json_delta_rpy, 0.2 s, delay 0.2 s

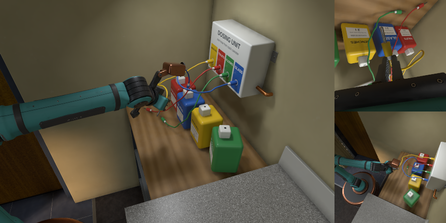R 720 50 1099, 67 38 -64, -34 92 18, 8. Camera 340 -596 1630, 41 67 -61, 84 -53 -2

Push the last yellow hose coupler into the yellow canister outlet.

{"arm": {"position": {"x": 39.2, "y": -21.4, "z": 9.4}, "rotation": {"roll": 2.1, "pitch": -8.7, "yaw": 6.4}, "grip": 0.00}}
